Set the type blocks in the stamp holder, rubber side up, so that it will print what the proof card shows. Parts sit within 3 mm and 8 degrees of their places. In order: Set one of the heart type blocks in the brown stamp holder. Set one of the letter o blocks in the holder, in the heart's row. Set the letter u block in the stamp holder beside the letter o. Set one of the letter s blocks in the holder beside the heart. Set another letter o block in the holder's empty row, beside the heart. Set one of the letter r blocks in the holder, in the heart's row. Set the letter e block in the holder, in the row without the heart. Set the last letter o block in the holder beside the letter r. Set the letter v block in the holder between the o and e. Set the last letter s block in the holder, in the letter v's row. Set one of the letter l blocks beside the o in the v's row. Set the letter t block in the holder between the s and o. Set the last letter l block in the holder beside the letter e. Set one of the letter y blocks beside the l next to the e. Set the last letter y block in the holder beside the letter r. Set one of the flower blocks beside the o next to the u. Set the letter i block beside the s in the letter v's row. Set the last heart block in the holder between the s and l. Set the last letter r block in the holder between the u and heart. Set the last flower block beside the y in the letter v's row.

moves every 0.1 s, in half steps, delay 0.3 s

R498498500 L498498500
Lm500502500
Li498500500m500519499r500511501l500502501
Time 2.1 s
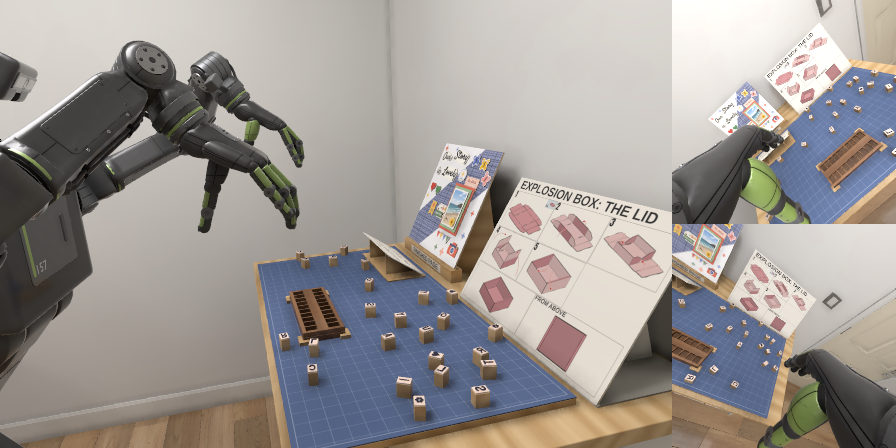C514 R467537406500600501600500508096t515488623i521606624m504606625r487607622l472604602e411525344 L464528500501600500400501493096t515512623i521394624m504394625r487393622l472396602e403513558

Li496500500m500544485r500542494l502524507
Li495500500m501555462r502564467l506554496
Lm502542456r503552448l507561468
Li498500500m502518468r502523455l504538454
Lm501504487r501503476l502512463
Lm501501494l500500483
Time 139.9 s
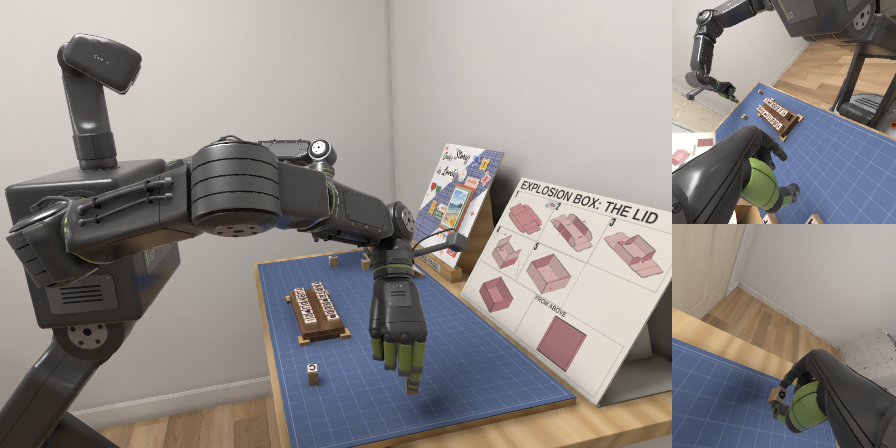C514 R520595400500600501502501400008t515530624i516562625m507544570r490541562l479539556e472520373 L484581542501600500510500599022t515479624i515427626m507456574r490459566l479461559e419531588

R444498617500440500500t501508498i501493498m500500497r499500497l500500498
R442498617500440500500t501507498i501493498m500500497l500500498
R443498615502440500500t501505499i501495499r500501498l500501498
R443498615502440500500t501504499i500496499r500502500l500501500
R441500615500440502500m500500501l500500501
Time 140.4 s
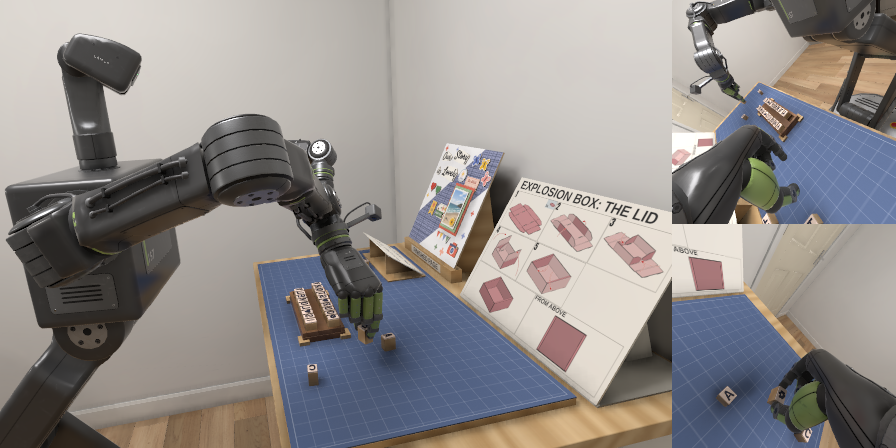C514 R504592431500600500554500416009t515529624i516562625m507544566r490541558l479540553e474514383 L484581543501600500510500599022t515479624i515427626m507456574r490459566l479461559e419531588

R441500615500440502500t500503499i500496499m500500502r500500502
R442498617502440500500i500497499m500500503l501499502
R441498615502440500500r500499502
R441498615502440500500t500505499i500496499e499514570
R445498612500442502500t500507499i501493498e509552559
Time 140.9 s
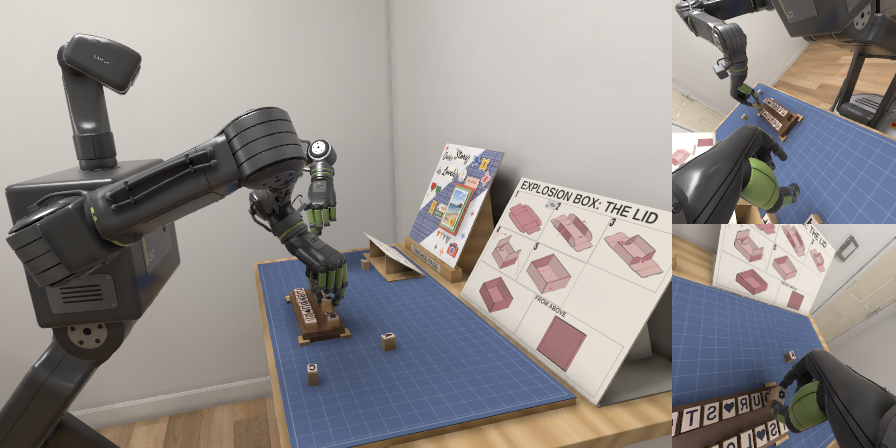C514 R489592463499600500591501458010t516529624i515562625m507544566r490542558l478541553e476512403 L484581543501600500510500599022t515479624i515427626m507456574r490459566l479461559e419531588

R447498606500444502500t501509498i502491497m500500498r500501498l500501498e515580548
R460502578502458500500m500500497e512576534
R474504549502474500500t501508498i501492498r500501497e504556528
R487500523502488500500m500501498l500501498e501526514
R497498505502496500500t501509498i501491498r499501498e500506502
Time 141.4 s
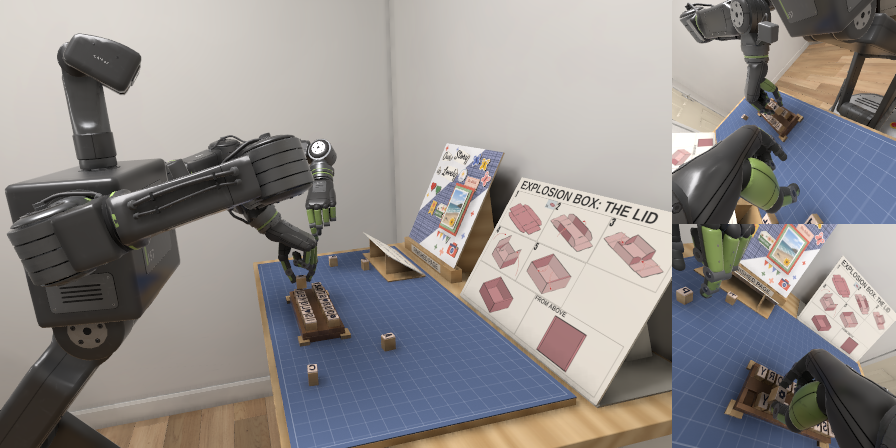C514 R474592494499600499599501512009t515530624i516562625m507544566r490542559l479541553e477522421 L484581543501600500510500599022t515479624i515427626m507456574r490459566l479461559e419531588

Rt500508498i501491498e500502500
Rt500507498i501492498
R499500496t500504499i500495499r500500501l500499501
R499512496500500498500t500503499i500496499m499499502r500499502l501499502e500522508
R500524498497500497500t500502500i500497499m499499503r500499503l501499503e502544510
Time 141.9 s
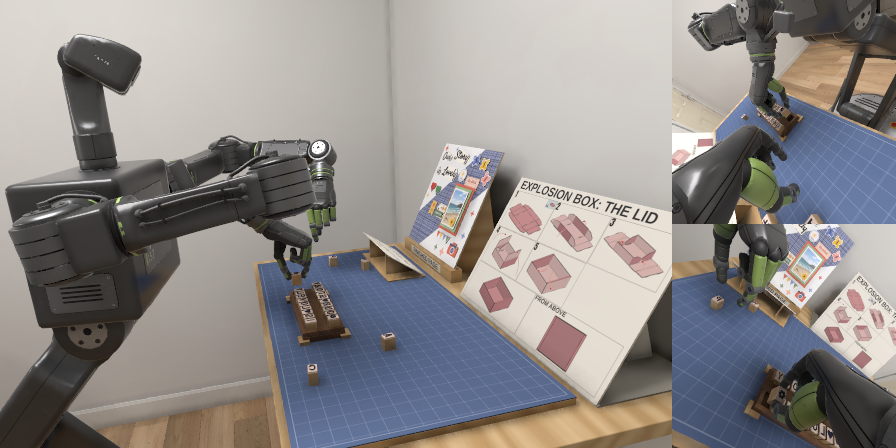C514 R471592499499600500598501520009t515530624i515562626m507545563r490543556l478542551e478529424 L484581542501600500510500599022t515479624i515427626m507456574r490459566l479461559e419531588

R498526498i500498499m500499504r500499503l501499503e502544508
R497524497t500501500m500500504r500499503l500499503e501536504
R497520497m500500504r500499503e500530502
R500514498t501503499i501497499e500528502
R500508498t501506499i501495499m500500501e498520502
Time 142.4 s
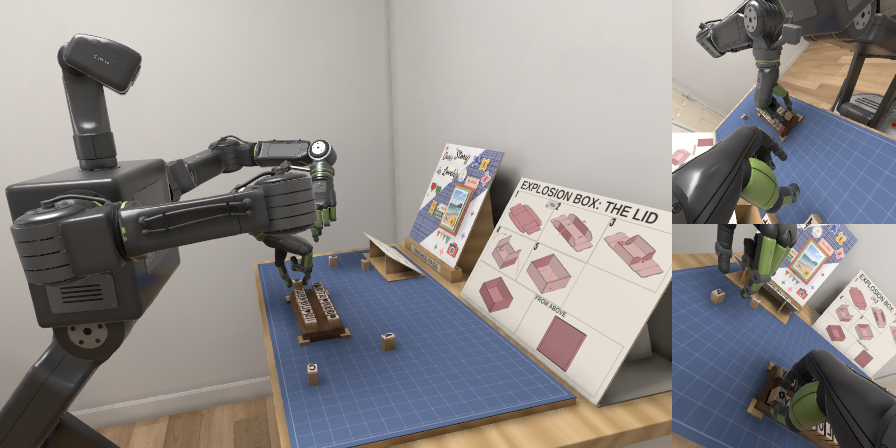C514 R472597499500600499598500520010t515529624i515563625m506544567r490542560l479540554e478535425 L484581543501600500510500599022t515479624i515427626m507456574r490459566l479461559e419531588

Rt501507499i501494499m500500499r500501499l501500499
R497498497t501509498i501491498m500500497r500501497l501501498
hold
Rt500505499i500494499l500500499
Rt500502500i500498500m500500501r500500501l500499501e498510502
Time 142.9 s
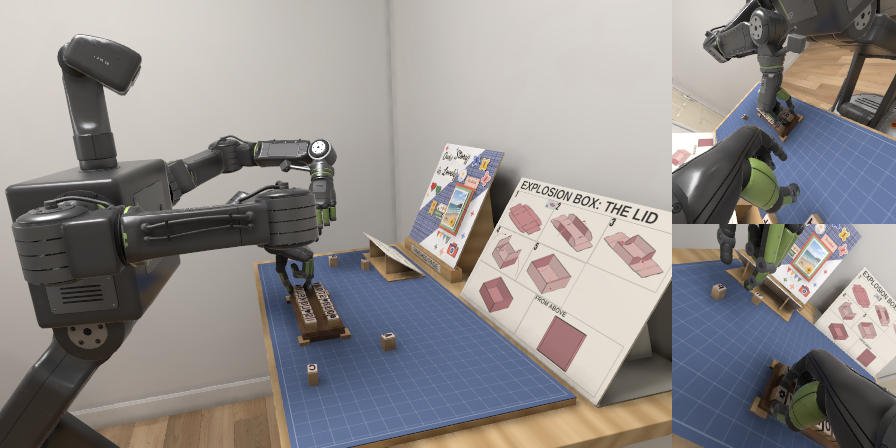C514 R472600499501600499598500520009t515530624i516563625m506544569r490541561l478540555e478541424 L484581543501600500510500599022t515479624i515427626m507456574r490459566l479461559e419531588

R498494498t500499500i500501500m500500502r500500502
R500488498t500497500i500503500
R497482497t500495500i500505500
R497468497t500492500i500509500m500500502r500500502l500500502e500490502
R498454492500504500500t500494500m500500502r500499503l501499502e500484498
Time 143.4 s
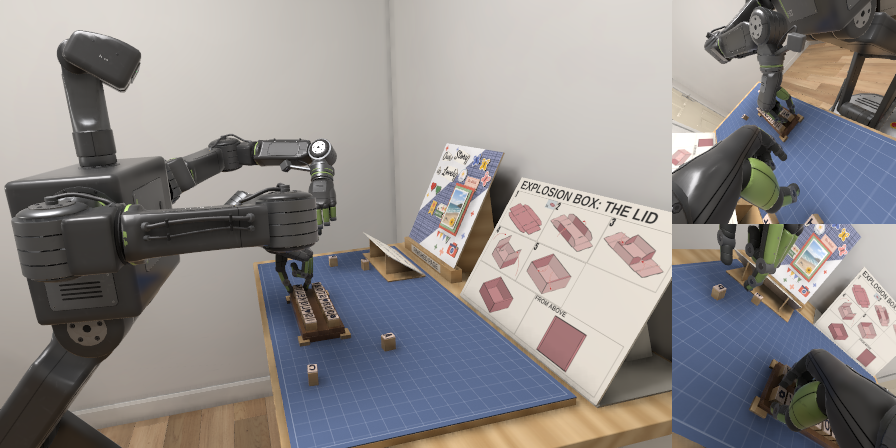C514 R472600499500600499598500520010t515528625i515564626m507544568r490541561l478540555e479542424 L484581542501600500510500599022t515479624i515427626m507456574r490459566l479461559e419530588

R497436468500514500500t500497500i500504500m500500502r500499503l501499503e503466485
R497418437502528500500m500500504r500499503l500500502e502428471
R493418401502542502500l500500502e493384450
R493424383502550502500e481360432
R492452397500544502500e475392444
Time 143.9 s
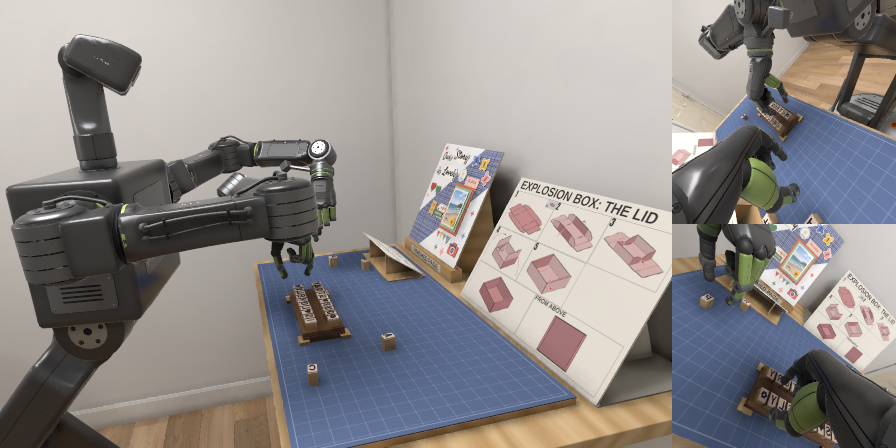C514 R471588494500600499599500513022t515521625i515573626m507544571r490541564l479539558e479537422 L484581543501600500510500599022t515479624i515427626m507456574r490459566l479461559e419531588

R495476429500532502500e480434463
R498492464498518502500e488470484
hold
hold
hold
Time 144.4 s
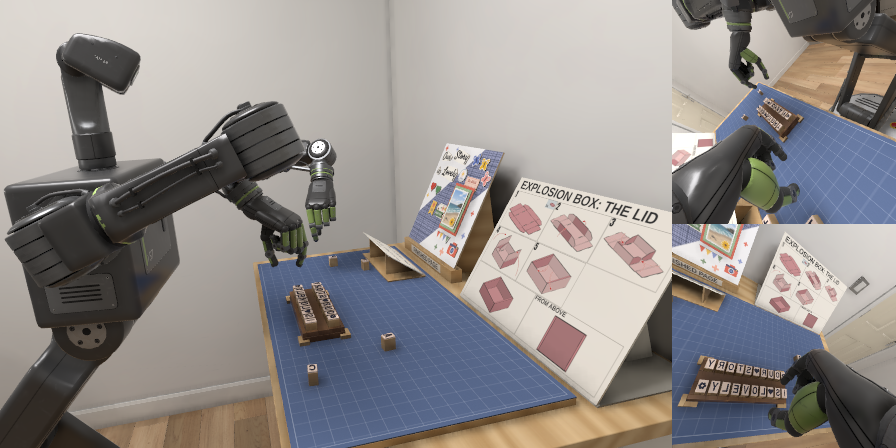C514 R471575470499600501597501476022t515521625i515572626m507544574r490540566l479539559e475509407 L484581542501600500510500599022t515479624i515427626m507456574r490459566l479461559e419531588

hold
hold
hold
hold
hold
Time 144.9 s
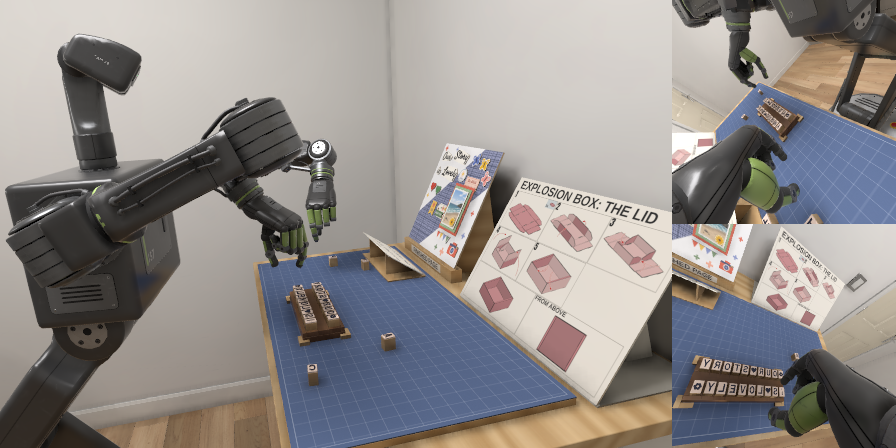C514 R471575470499600500597501476022t515521625i515572626m507544574r490540566l479539559e475509407 L484581542501600500510500599022t515479624i515427626m507456574r490459566l479461559e419531588

hold
hold
hold
hold
hold
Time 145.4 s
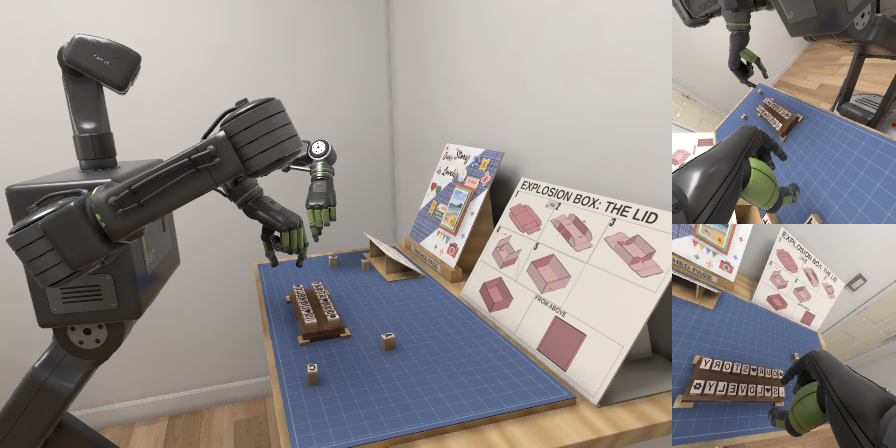C514 R471575470499600500597501476022t515521625i515572626m507544574r490540566l479539559e475509407 L484581543501600500510500599022t515479624i515427626m507456574r490459566l479461559e419531588

hold
